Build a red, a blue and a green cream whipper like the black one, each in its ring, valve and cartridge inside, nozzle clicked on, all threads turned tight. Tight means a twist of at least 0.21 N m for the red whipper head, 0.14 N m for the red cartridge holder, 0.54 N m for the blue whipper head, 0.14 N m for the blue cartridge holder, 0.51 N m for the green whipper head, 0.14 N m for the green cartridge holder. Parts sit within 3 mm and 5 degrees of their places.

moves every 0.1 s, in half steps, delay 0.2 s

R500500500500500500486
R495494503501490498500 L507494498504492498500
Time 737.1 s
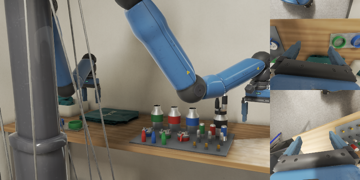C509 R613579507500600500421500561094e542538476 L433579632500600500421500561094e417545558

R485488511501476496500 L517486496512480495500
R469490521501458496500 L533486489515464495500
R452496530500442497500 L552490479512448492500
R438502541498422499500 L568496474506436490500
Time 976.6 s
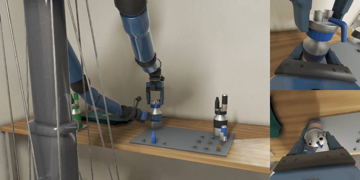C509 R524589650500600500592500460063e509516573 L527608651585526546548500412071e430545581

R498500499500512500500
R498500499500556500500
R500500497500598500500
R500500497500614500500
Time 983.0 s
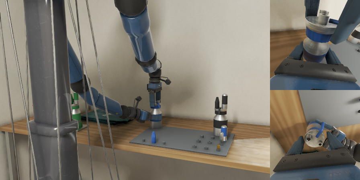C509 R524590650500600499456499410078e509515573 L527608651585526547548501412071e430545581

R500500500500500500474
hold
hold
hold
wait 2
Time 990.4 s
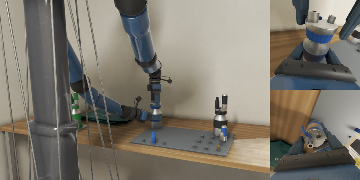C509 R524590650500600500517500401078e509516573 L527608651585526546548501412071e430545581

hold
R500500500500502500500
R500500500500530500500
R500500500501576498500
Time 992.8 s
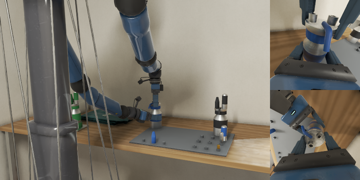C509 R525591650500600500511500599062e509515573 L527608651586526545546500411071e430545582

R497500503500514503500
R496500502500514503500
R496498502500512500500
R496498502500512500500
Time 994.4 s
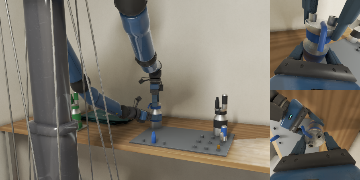C509 R525591650500600500521500598062e509515573 L528608651585526545546500411071e430545581

hold
R500500500500502500518
hold
hold
hold
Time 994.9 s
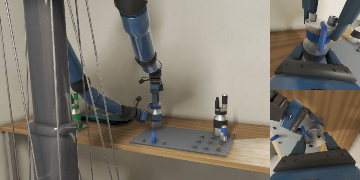C509 R525591650500600500521500598062e509515573 L528608651585526545547500412071e430545581

hold
hold
hold
hold
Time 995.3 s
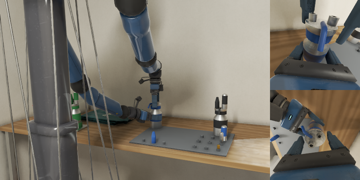C509 R525591649500600500521500598080e509515573 L528608651585526546548500412071e430545581

R499486502
R497472500
R504460493
R516458482500498500500
R544470456500494500500
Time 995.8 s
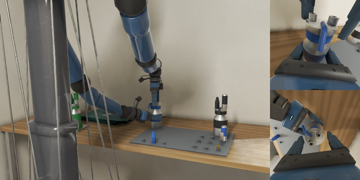C509 R525587649500600500521500598080e509518571 L528608651585526546548500412071e430545581

R569488427500490500500
R581502414499488502500
R585510409499488502500
R585514412498490499500
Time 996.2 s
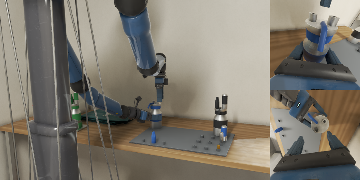C509 R535581638500600500516499599080e513529559 L527608651585526546548500412071e430545581

R582516412498490499500
R582518412498488499500
R582520412500488500500
R582520415500490500500
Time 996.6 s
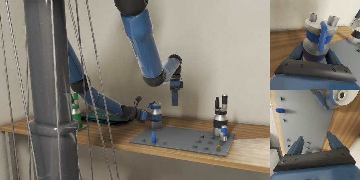C509 R556585616500600500506500600080e518538546 L527608651585526546548500412071e430545581

R582522415498490499500
R582524415498490499500
R581528414500490500500
R579530415500488500500
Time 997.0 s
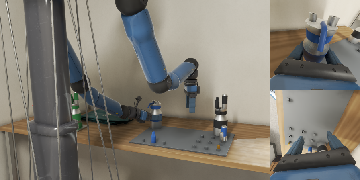C509 R571589599500600500499500600080e523542535 L527608651585526546548501412071e430545581

R578534417498488499500
R571536424498490499500
R562536435498492499500
R545536452498494499500
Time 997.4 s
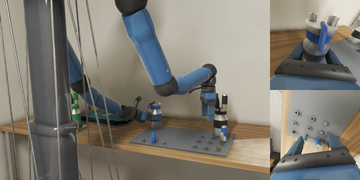C509 R589596580500600500491500600080e528542528 L527608651585526546548501412071e430545581

R528534468500496500500
R512522486
hold
hold
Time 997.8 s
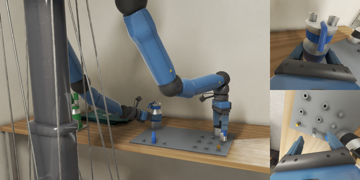C509 R597604570500600500487500599080e531542525 L527608651585526546548501412071e430545581

hold
R501514498498506499460
R504530498498512499460
R503534500500508500460
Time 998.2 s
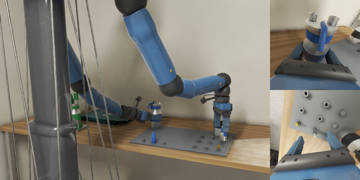C509 R597606570500600500488500599080e531542526 L527608651585526546548500412071e430545581

R500532500501502498460
R500526500501500498470
R500520500
R500510500
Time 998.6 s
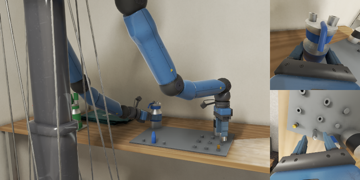C509 R597612570501600500492500600041e532541526 L527608651585526546548501412071e430545581

hold
hold
hold
hold
R500500500500500500476
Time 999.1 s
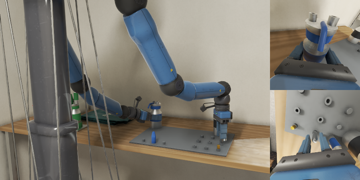C509 R598614570501600500492500600032e532541526 L527608651585526546548501412071e430545581

hold
hold
hold
hold
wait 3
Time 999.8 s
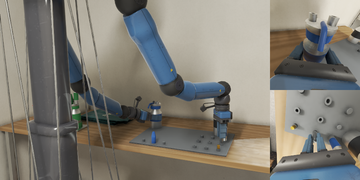C509 R598614570501600500492500600016e532541526 L527608651585526546548501412071e430545581

R500492500
R500478500
R493462508
R481450518
R461444538499502502500
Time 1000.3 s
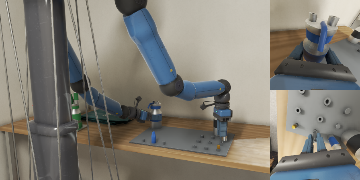C509 R597609571501600500492500600016e531542526 L527608651585526546548501412071e430545581

R440442562
R424444577
R418448585
R417450586502502501500
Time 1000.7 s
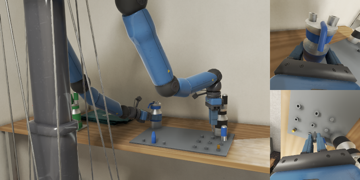C509 R585597583501600499493501600016e526543530 L528608651585526546548501412071e430545581

R417452586
R417454586
R415454588
R415456588499502502500
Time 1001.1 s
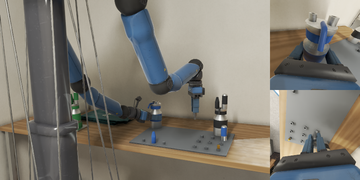C509 R567586603501600500494500600016e521541538 L528608651585526546548501412071e430545581

R415458588
R415460588502502501500
R414462589
R417464586
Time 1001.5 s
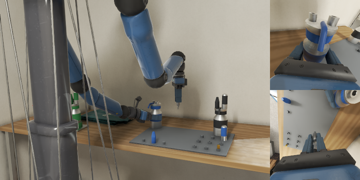C509 R546576625500600499495501600016e517535551 L528608651585526546548500412071e430545581

R420468582
R432478568502502501500
R448486553
R467498535
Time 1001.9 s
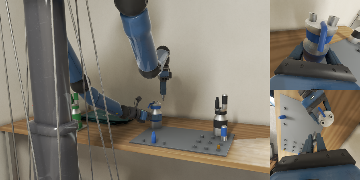C509 R530570642500600500496500600016e511525564 L528608651585526546548500412071e430545581

R484512518
R495516506
R497508500
hold
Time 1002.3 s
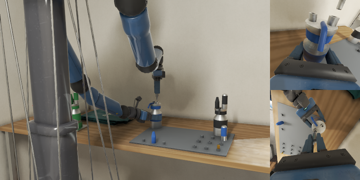C509 R527572646500600500496500600016e510522568 L528608651585526546548500412071e430545581

R500500500
hold
R502500501
R504504501498500499500
R504506501
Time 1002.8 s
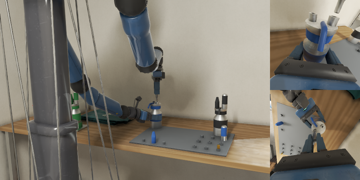C509 R527572646500600500496500600016e509522568 L528608651585526546548500412071e430545581

R502508501
R500508500
R498508499
R498510499
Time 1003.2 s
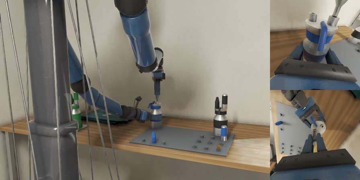C509 R527574646500600499496501600016e510521568 L528608651585526546548500412071e430545581

R500510500
R500508500
R500508500
R500508500
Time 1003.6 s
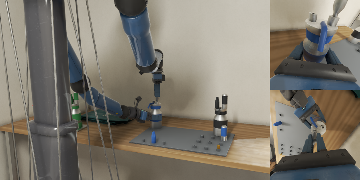C509 R527576646500600499496501600016e510521568 L528608651585526546548500412071e430545581

hold
hold
R500502500500500500524
hold
hold
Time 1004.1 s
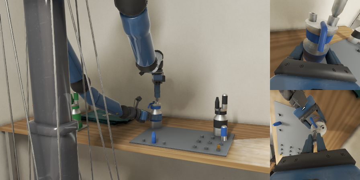C509 R527577646500600499496501600016e510521568 L528608651585526546548500412071e430545581

hold
hold
hold
R500490500
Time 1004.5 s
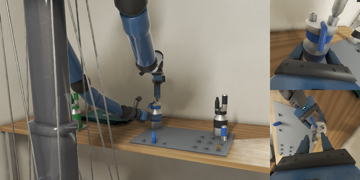C509 R527578646500600499496501600040e510521568 L528608651585526546548500412071e430545581

R500478500
R503464497503496500500
R508452491503490500500
R526452470504480498500
